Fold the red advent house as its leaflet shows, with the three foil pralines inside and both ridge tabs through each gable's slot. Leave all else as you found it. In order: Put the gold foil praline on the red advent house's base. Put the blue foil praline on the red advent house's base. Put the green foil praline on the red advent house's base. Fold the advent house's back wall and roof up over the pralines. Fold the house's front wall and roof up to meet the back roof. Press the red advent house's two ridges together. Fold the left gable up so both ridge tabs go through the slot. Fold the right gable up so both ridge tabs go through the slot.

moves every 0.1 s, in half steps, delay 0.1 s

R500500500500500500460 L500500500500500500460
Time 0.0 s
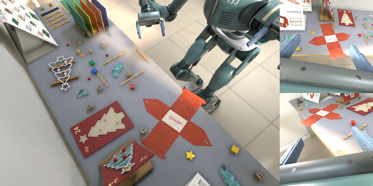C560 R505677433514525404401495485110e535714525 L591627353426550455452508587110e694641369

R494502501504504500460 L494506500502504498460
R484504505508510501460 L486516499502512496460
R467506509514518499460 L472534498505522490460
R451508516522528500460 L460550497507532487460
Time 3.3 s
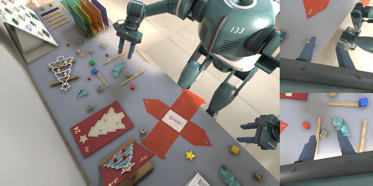C560 R472679399470585456417500556046e482681480 L589690308455586523545500589046e684643321

B522517519
B514510512
hold
hold
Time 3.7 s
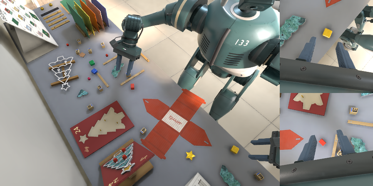C560 R471679378473585455414500551046e477681459 L595690295454586520540500592046e689643313

hold
hold
hold
hold
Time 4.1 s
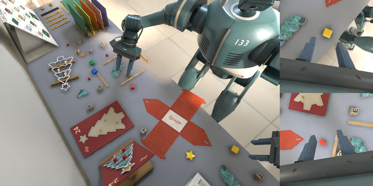C560 R471679378473585454414500551046e477681460 L594690295454586520540500592046e689643313

R489500509e500484522 L496508502500500500497
R474498518500502500500e500464546 L492518505500500500496
R457498533500506500500e506446573 L485528511500498500500
R444502548502508498500e515448582 L479538512500498500497
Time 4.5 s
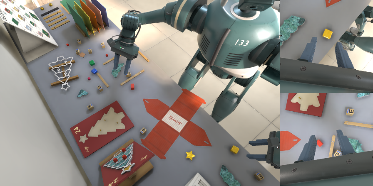C560 R467679381473585455415500552046e477677465 L593693296454586520540500592042e688643313

R437506557502508498500e524468568 L479542512500498500500
R435512561500508500500e533496557 L479542512498498500497
R435520563500508500500e535526535 L481538508
R435528563502508500500 L483534507500500500497
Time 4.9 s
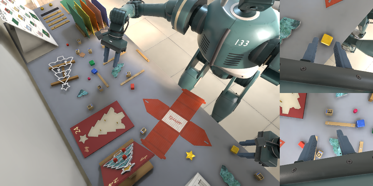C560 R453681394471585457418500557046e482670480 L588702299454587519538500592036e686644309

R435536559502510498500 L488526503
R439540555502510498500 L492516503500500500497
R448538548502508500500 L498508502
R459532539502506500500 L500504500500500500497
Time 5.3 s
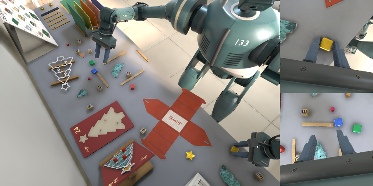C560 R439688407469586460422501562046e489679483 L586707300454587519538500592030e683646307

R474520524
R487510511 L500500500500500500497
R496504504
hold
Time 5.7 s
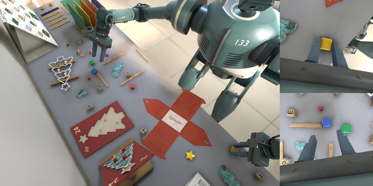C560 R434692411468587461423500564046e492681484 L586707300454587519538500592025e683646307

hold
L502490498
L504476498
L502462498
L496452498500498500500
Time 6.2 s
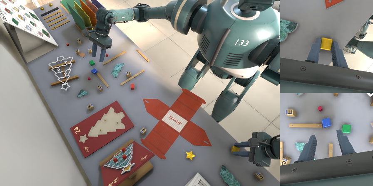C560 R434692411468587461423500564046e492681484 L587704300454587519538500592025e684645307

L474454500500496500500
L449462506500496500500
L425472514500494500500
L412480523500494500500
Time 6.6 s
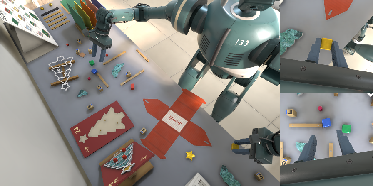C560 R434692411468587461423500564046e492681484 L581695300454587518536500593025e680647304

L407486530500494500500
L409490537500492502500
L414498545500492502500e407514458
L417504551500492500500e403510464
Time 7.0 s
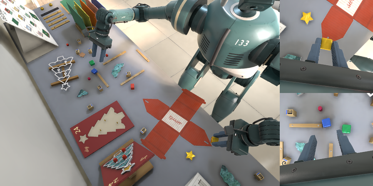C560 R434692411468587462423500564046e491681484 L561691306453587516532500595025e661652291

L421508556500492500500e400514472
L423512558502492502500e403516480
L429520552502492502500
L438528541500494500500
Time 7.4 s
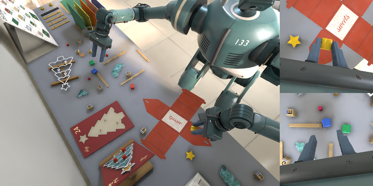C560 R434692411468587462423500564046e492681484 L543693318452587513526500596025e639655284

L453538530500496500500
L468542517
L481538508
L492532501
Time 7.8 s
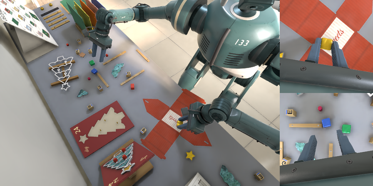C560 R434692411468587461423500564046e492681484 L532701325452587512523500597025e625660284

L498522502
L500512500
hold
hold
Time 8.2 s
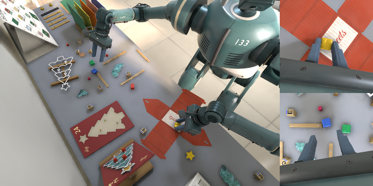C560 R434692411468587461423500564046e492681484 L531706326451587512523500597025e624663285

hold
R495506494502502498497 L500500500500500500512
R489512487506502497500
R480520480508500495497
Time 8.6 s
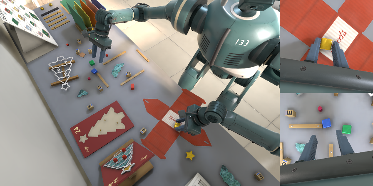C560 R434693410469588463424500564043e491681484 L531706326451587512523500597032e624663285

R476528476511502491500 L500496500
R476534478509502493500 L504488498
R480534480506502495497 L508476499
R487534485 L514458495500502500500
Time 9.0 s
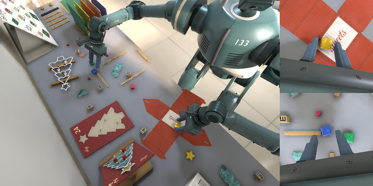C560 R429700405474592470424500565038e484674481 L532705325452587512523500597037e624662285

R491530489500500500497 L523444490500506502497
R495524494 L538444477502514504500
R496514496500500500497 L551452466503522506497
L564462453503532508500
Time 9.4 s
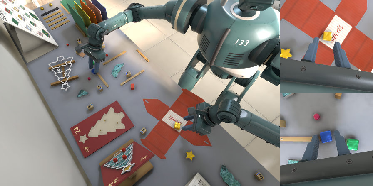C560 R427706403475592470424500565032e483675478 L538693322451585516530500595031e631657284

R500500500500500500497 L572472450503538510497
L572476452505536510500
R500500500500500500497 L568478455505534508497
L553486468503526506500
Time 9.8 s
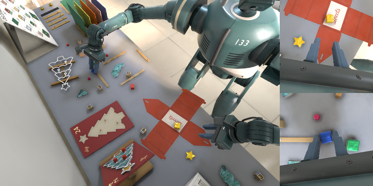C560 R427706403475592470424500565026e483676478 L554686311450581532554500584026e653654288

R500500500500500500497 L534492481504516504497
L517496491502508500500
L504498496500504500497
hold
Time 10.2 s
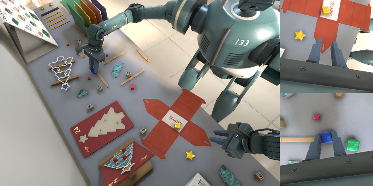C560 R427706403475592470424500565024e483676478 L560685307452579539562500578020e660653291

L500500502500500500497
hold
L500502500500500500497
hold
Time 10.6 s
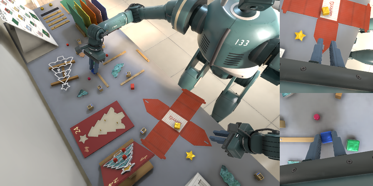C560 R427706403475592470424500565024e483676478 L560685307452579539563500578014e660653291

L500500500500500500497
hold
L500500500500500500497
hold
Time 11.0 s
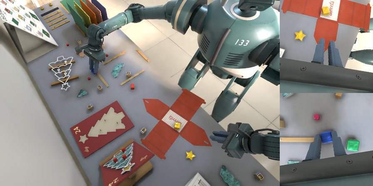C560 R427706403475592470424500565024e483676478 L560685307452579539563500578006e660653291

L500500500500500500497
R502492502
R504478502
R510464501
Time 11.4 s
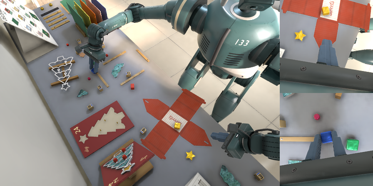C560 R427705403475592470424500565024e483675478 L560685307452579539563500578000e660653291

R520452498500498500500
R539454485500494500500e494492498
R557466469500492500500 Le502494500
R572480454500490500500
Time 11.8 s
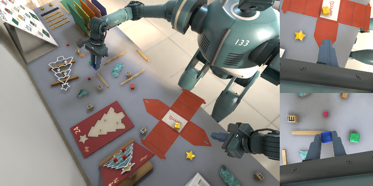C560 R434696401475592470422500563024e482673478 L560685307452579539563500578000e660653291

R581488445500488500500
R585490441500486500500
R585492441500486498500e486526455
R585494441500488498500e482522448
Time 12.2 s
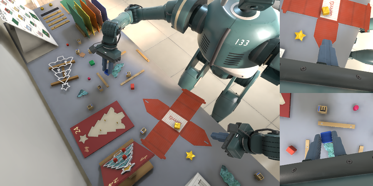C560 R452692389478592468417499556024e480674473 L560685307452579539563500578000e661652291

R585494441500488500500e480508450
R583494439500486500500e476494446
R582496435500486500500e475492436
R580496432500488498500e476490428
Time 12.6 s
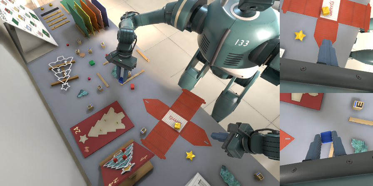C560 R470691375481592466412499547024e475676462 L560685307452579539563500578000e661653291

R578498432500488498500e480490422
R578500432500486500500e482488422
R580502436498486500500e491488417
R585504443498488500500e495488419
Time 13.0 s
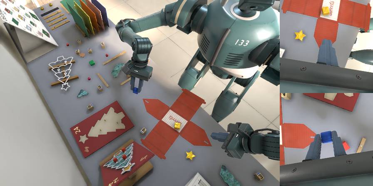C560 R488691360484592464408499538024e471674444 L560685307452579539563500578000e661653291

R589506447500488498500e497480419
R591508449500486498500e505484416
R592508451500486500500e511482413
R592510451500488500500e517488413
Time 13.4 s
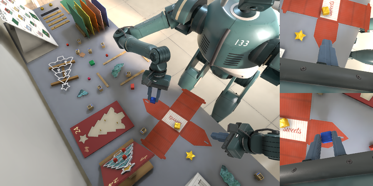C560 R508692349488592463404500529024e470671425 L560685307452579539563500578000e661653291

R590510453500488500500e529498412
R586514455500488500500
R578518456498488500500
R555528464498492498500
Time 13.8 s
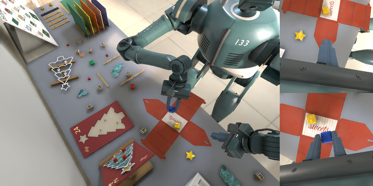C560 R528695338491592462402499520024e477670406 L560685307452579539563500578000e661653291

R532538475500494498500
R513542483
R503538490
R498526496
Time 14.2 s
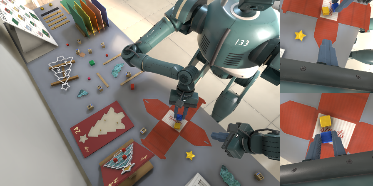C560 R534703333493592462401500516024e482673399 L560685307452579539563500578000e661653291

R498516500
R500508500
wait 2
R500500500500500500500
hold
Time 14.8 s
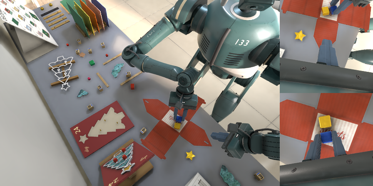C560 R534706333493592461401500516024e482675400 L560685307452579539563500578000e661653291

hold
hold
R500500500500500500512
hold
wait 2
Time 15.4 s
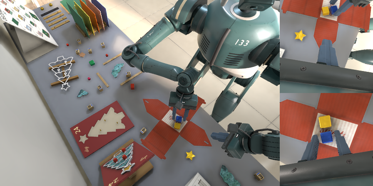C560 R534706333493592461401500516036e482675400 L560685307452579539563500578000e661653291

hold
R500502500
R500500502
R500490506
R499472508
R495454512500502500500
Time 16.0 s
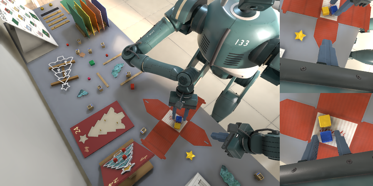C560 R534705333493592461401500516036e482675400 L560685307452579539563500578000e661653291

R487444517500504500509e484462501
R464446527500508500500e468450523
R441456535500514500500e458444547
R422470540498518500500e458460567
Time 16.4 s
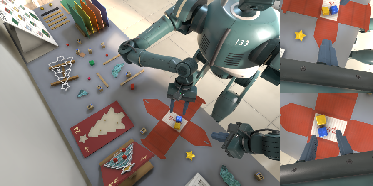C560 R530694337492592461402500520045e478667402 L560685307452578539563500578000e661653291

R412480541498518500500
R408484543498518500500
R406486544500520502500
R408486547500518502500
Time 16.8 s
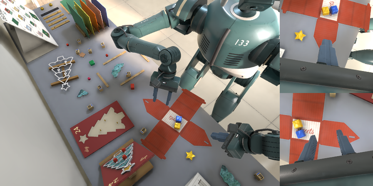C560 R511688346487591461406500533045e469661420 L560685307452578539563500578000e661653291

R408488547498518500500
R409490551498518500500
R413492555500518502500
R419494559500516502500
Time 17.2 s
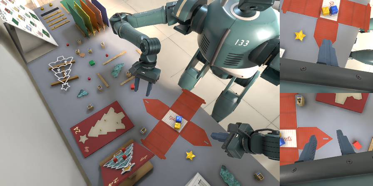C560 R491686357481591463411500546045e466659440 L560685307452578539563500578000e661653291

R422498566498516502500
R424500572498518502500
R428502574500518502500
R433504577500518500500
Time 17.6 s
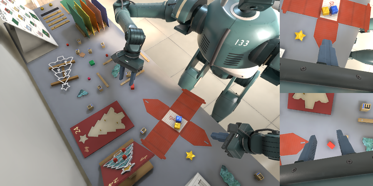C560 R473685372475590465418500557045e470655462 L560685307452578539563500578000e661653291

R437506581498518500500
R443508586498518502500
R447512588500518502500
R447514588500520502500
